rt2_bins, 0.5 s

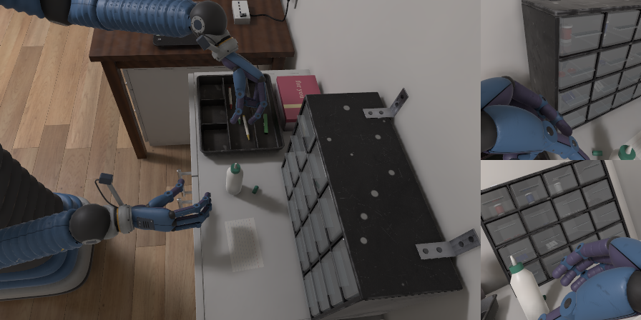R 782 -180 71, 72 64 -28, 70 -67 26, 75, tips 14 -3 142, 23 87 142, 6 87 142, -11 87 137. L 913 -48 178, -12 -68 -72, -98 18 0, 14, tips 16 -20 145, 15 -62 142, 6 -36 78, -9 -31 71. Camera 816 -547 799, 11 52 -85, 99 -11 6

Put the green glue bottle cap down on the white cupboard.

0 128 128 128 128 128 128 89 128 128 128 128 128 128 128 128 128 128 128 128 127 129 130 128 128 128 233 129 128 127 128 128 128 128 128 128 128 128 128
